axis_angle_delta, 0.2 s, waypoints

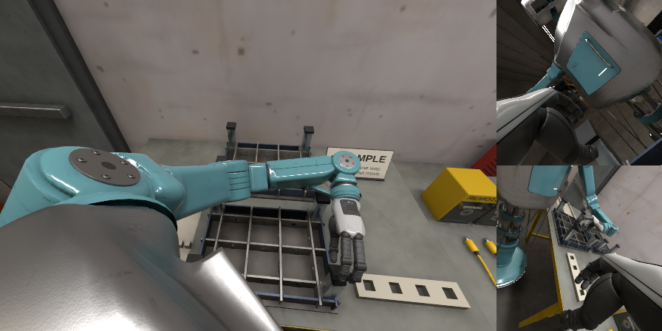R 458 -314 225, 0 0 -100, 0 100 0, 52, tips 15 13 124, 21 80 125, 4 80 125. L 341 73 164, -48 -42 -77, 53 56 -64, 52, tips 15 -13 124, 21 -80 125, 4 -80 125. Base. Head 51 44. Camera 91 64 611, 45 56 -70, 78 -63 0

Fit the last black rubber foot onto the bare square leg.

right position: 0.0 0.0 0.0; gripper: 5.2; thumb: 0.0 0.0 0.0; index: 0.0 -0.1 0.0; middle: 0.0 0.0 0.0
left position: -0.3 -0.3 -0.6; rotation: 0.76 -0.64 -0.03 0.2; gripper: 5.3; thumb: 0.0 0.1 0.0; index: 0.0 0.0 0.0; middle: 0.0 0.0 0.0
base: 0.0 0.0 0.0
head: -0.1 0.0
